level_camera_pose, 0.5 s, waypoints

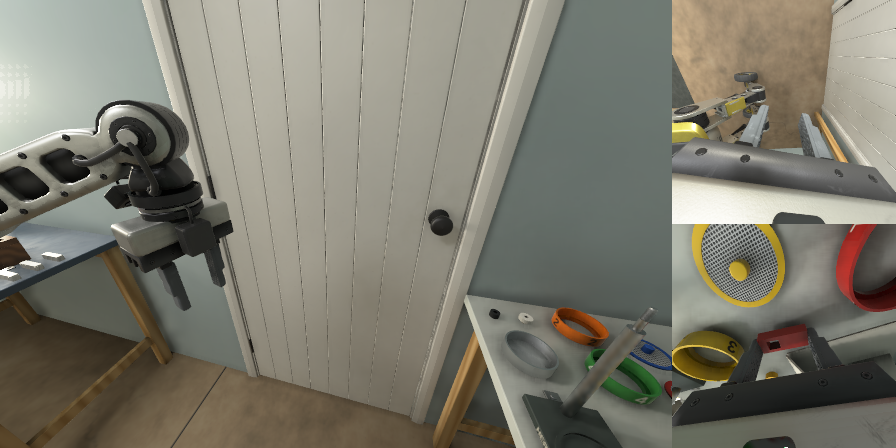R 624 447 33, -10 97 -24, 92 0 -40, 61. L -196 227 252, 0 100 0, 51 0 86, 43. Base. Camera 477, 0 44 90, 100 0 0
R656612258490597476592500460061 L451557313500600500551500586043 B500500500

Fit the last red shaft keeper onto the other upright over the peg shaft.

R653584261494596474597500477051
